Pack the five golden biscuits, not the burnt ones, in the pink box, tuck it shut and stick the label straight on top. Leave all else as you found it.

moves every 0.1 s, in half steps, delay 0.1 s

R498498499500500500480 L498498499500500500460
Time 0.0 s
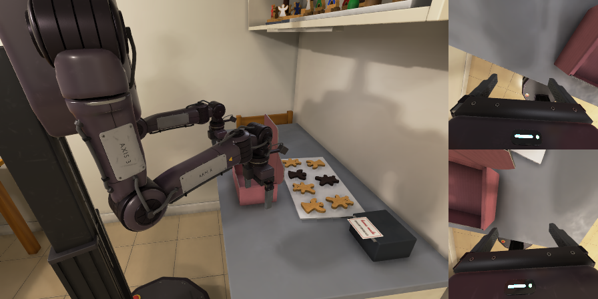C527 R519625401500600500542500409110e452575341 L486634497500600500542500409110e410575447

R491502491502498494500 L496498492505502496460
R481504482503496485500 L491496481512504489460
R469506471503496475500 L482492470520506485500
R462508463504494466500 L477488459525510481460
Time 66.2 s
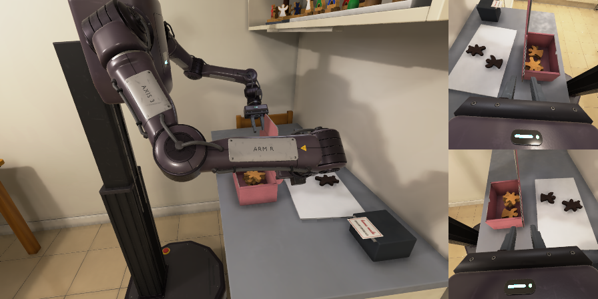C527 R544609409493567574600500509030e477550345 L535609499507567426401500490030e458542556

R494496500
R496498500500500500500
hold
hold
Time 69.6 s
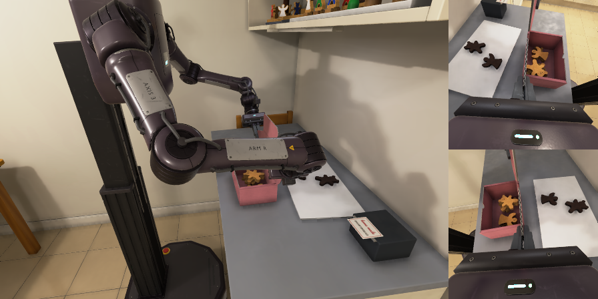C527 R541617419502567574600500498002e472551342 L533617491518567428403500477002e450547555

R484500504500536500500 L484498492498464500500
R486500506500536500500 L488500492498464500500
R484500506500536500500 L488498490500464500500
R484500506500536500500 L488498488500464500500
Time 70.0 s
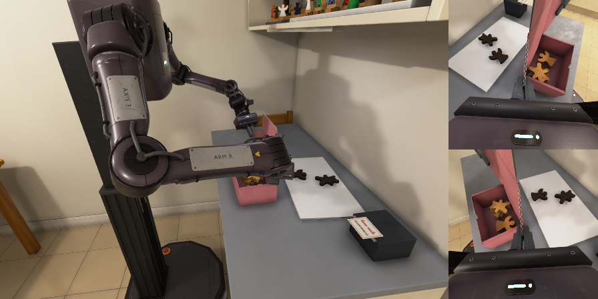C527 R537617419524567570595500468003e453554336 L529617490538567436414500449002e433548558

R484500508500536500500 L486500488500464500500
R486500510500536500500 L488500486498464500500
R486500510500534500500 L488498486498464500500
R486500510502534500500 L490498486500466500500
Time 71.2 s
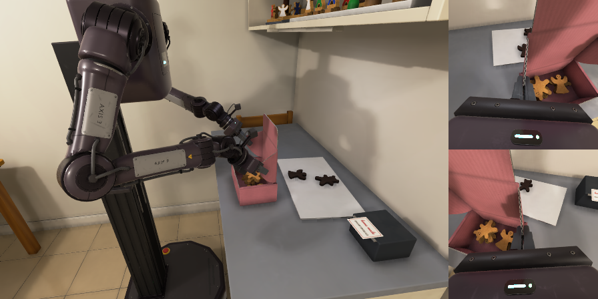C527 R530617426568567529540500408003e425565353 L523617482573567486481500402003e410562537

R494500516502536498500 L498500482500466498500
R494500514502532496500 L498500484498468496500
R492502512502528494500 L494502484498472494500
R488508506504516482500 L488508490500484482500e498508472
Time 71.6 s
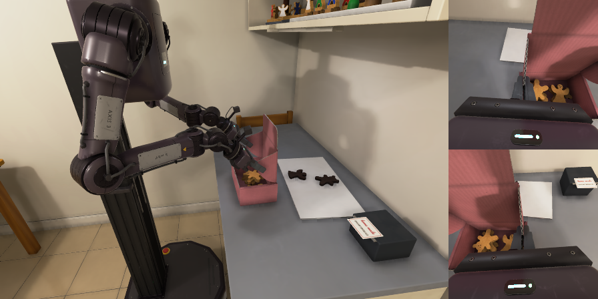C527 R529617429574566513517500401003e423569364 L523617479575566504504500400003e411568526

R482514500504504470500 L482512494502496470500e488496500
R478518498504500464500 L480516496504500464500e484494506
R480518498504500464500 L480518498504500464500
R484520498504500464500 L484520498504500464500
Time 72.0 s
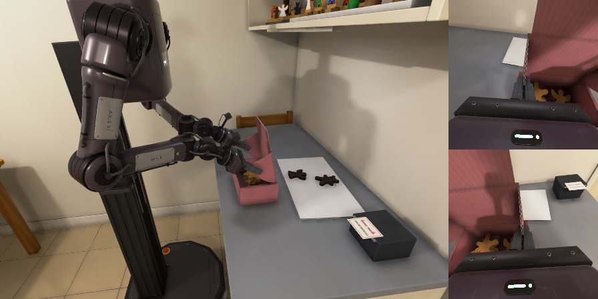C527 R525620429588547509510501400003e419569366 L520620477588547510512500401002e408569522

R486522498504500464500 L486522498504500464500
R488520498504500466500 L488520498504500466500
R488518500502500468500 L488518498504500468500
R490516500502502474500 L490514498502500474500
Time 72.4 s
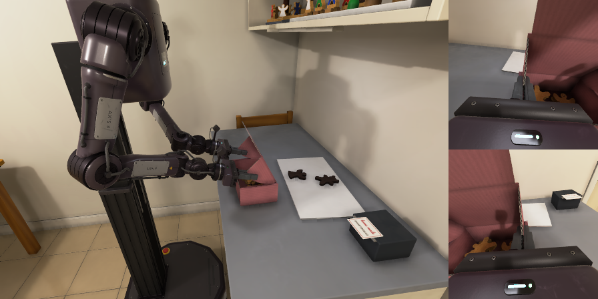C527 R522625429597522510510501401003e419570371 L517625477597522511511500401003e409571516

R492510500502502482500 L492510498502500482514
R496504500
R498502500500500498500 L498500498500500498500
hold
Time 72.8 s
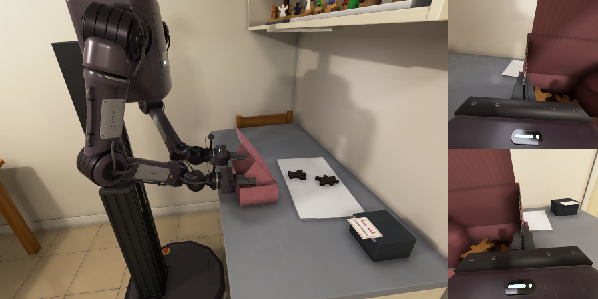C527 R521627429599511510510501400003e420571375 L516627477599511511511500401002e410572512

hold
hold
R498498500
L496498500
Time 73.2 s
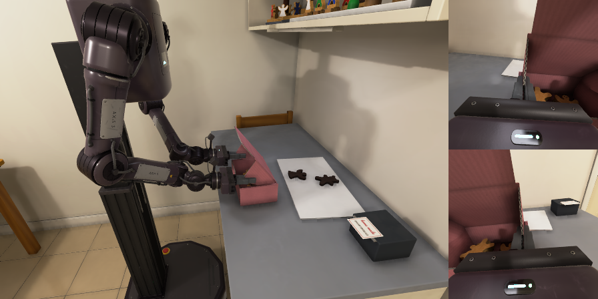C527 R521627429599511510510501400003e420571375 L516627477599511511512500401011e410572512

hold
hold
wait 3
L500500500
hold
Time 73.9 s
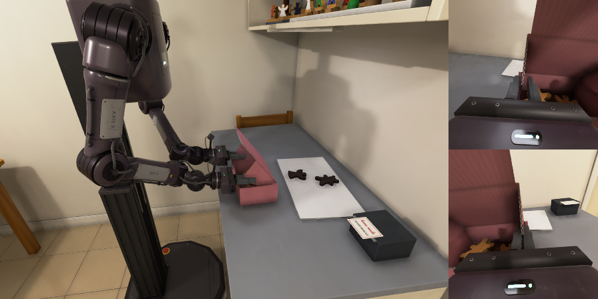C527 R521627429599511510510501401003e420571375 L516627477599511511511500401017e410572512

hold
hold
L472496498
L448492496
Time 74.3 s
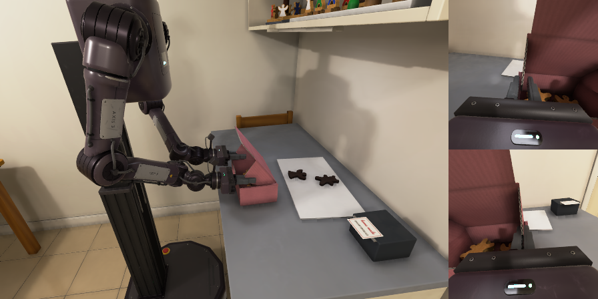C527 R521627429599511510510501401003e420571374 L514627477599511511511499401017e409571512

L438484502502504502500
L440472510504510504540
L452454528510518508540
L474436542514526512540e493438632
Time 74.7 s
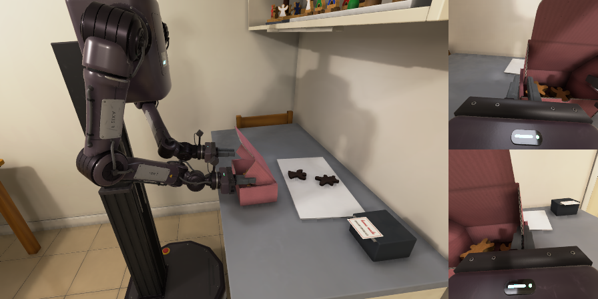C527 R521627429599511510510501401003e420571375 L502621480599514504504504400017e401564525

L500434544514530516540e517430638
L524440536516530518540
L542448524516530516534
L550454516516528516500
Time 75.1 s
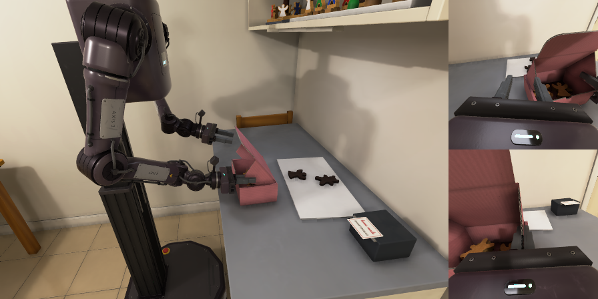C527 R521627429599511510510501400003e420571374 L504609487596526487483513402053e404553547

L552462508516528518500
L552466502516530518500
L550470498516532516500
L546470494514532516500
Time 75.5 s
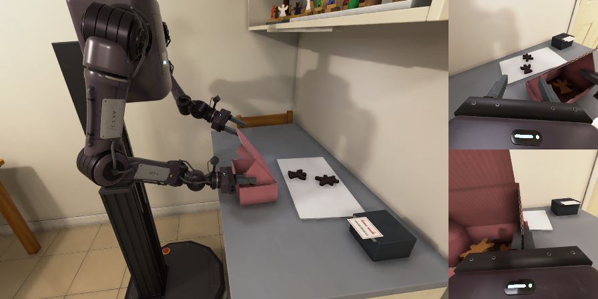C527 R521627429599511510510501401003e420571374 L518600489585543468456522413066e418536565

L542472488514530516500
L538474480514530516500
L532474472514532516500
L526474466514534516500
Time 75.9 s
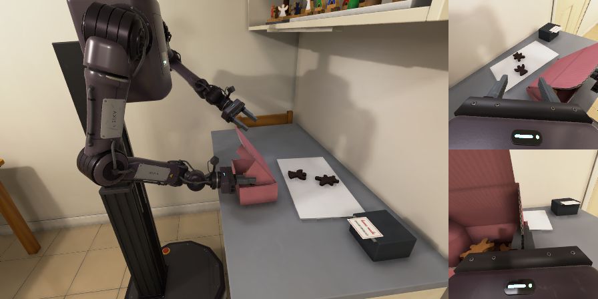C527 R521627429599511510510501401003e420571374 L526595486572554457438524426066e426531568

L514478458512534518500
L502482452510534518500
L492484450510534516500
L486486450510534514500
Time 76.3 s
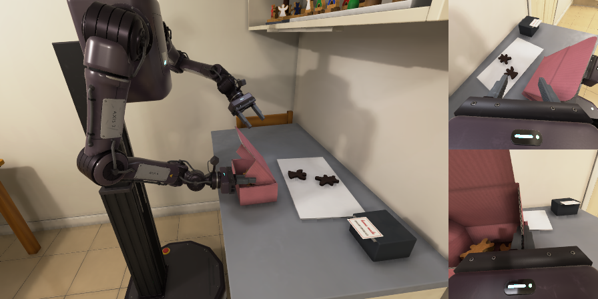C527 R521627429599511510510501401003e420571374 L529590476550567445416520449066e440536565

L480488450508536514500
L478492452506536514500
L474494454504536514500
L470496456504534514500
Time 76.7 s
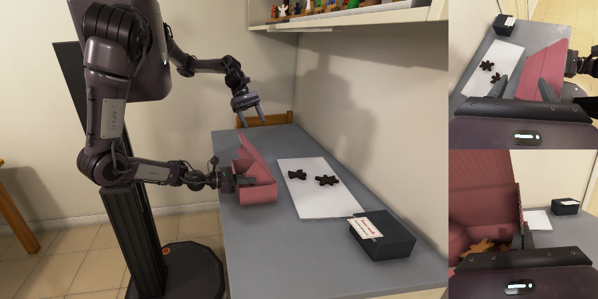C527 R521627429599511510510501401003e420571374 L525588466527574438404513474066e452540560

L466502460504528512500
L464510468502518508500
L460522480500510504500
L458534490
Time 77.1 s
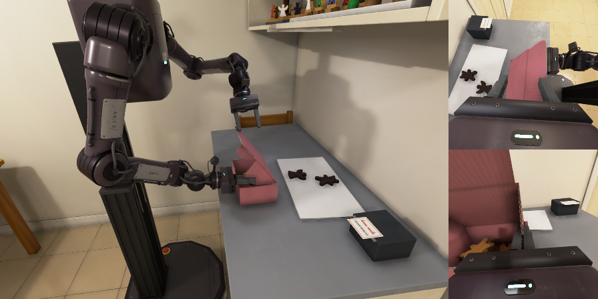C527 R521627429599511510510501401003e419571374 L517591459512576436401507489066e457543556

L462546496
L472554496
L484558498
L496560498
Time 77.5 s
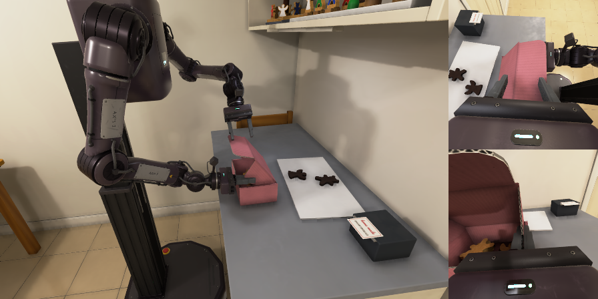C527 R521627429599510510510500400003e420571375 L511601458512576436401506490066e452545556

L510558500
L520554502
L530546504
L530540504502498500484
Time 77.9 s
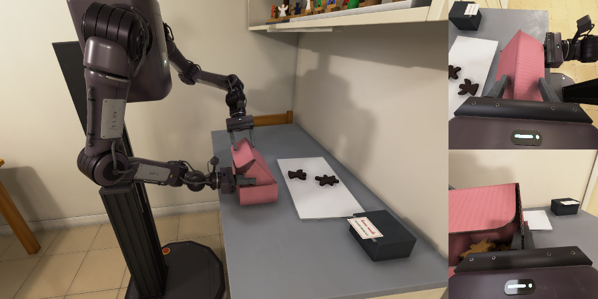C527 R521627429599511510510500400003e420571375 L515611459512576436401507490066e452548554

L520524502
hold
L502502500
hold
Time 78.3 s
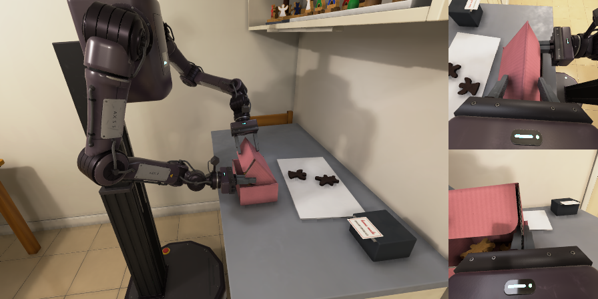C527 R521627429599511510510501401003e419571374 L519615459512576436401507489052e454550552

hold
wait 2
R500498498500500498510
R500498498500500498508
hold
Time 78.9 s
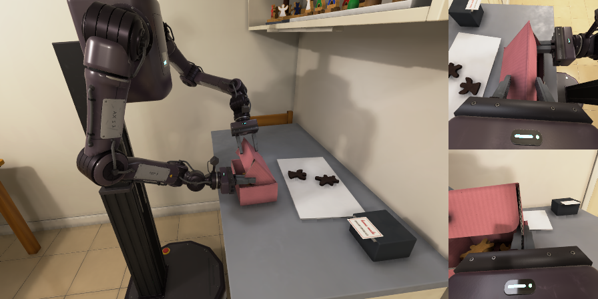C527 R521627429599511511511501401003e420571374 L519615459512576436401507489052e454550552

hold
hold
hold
hold
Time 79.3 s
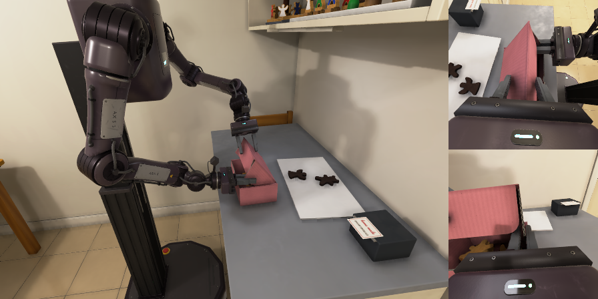C527 R521627429599510510510501401011e420571374 L518615459512576436401507489052e454550552

hold
R476498496
R456498494e482492490
R446496494e480490488
R448496490
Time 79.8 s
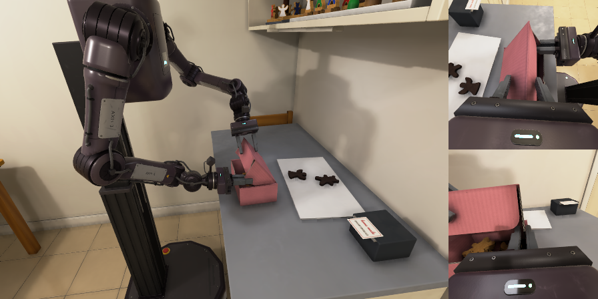C527 R515627429599510510510501401011e416570372 L518615459512576436401507489052e454550552

R454494480
R462488466500500500515 L498502500502500498500
R468484442 L494506500502500492500
R475480424 L488514498502500484497
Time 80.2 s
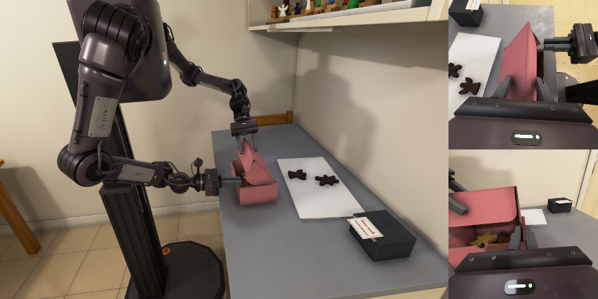C527 R507625425599510510510501401011e412567368 L518615459513576436401508489051e454550552

R482480430 L484522498504500474496
R488484450 L482526498504500468508
R494492474 L482528498504500466500
L482530498504500466490e458500510
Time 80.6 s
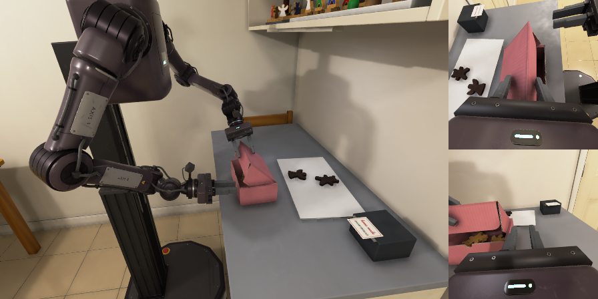C527 R502621410599511510510501401026e408560356 L515619459529573438405529490049e443550555

L486530498504498466500
L492518500504498480490
L496506502502500494510
L498502500502500500508
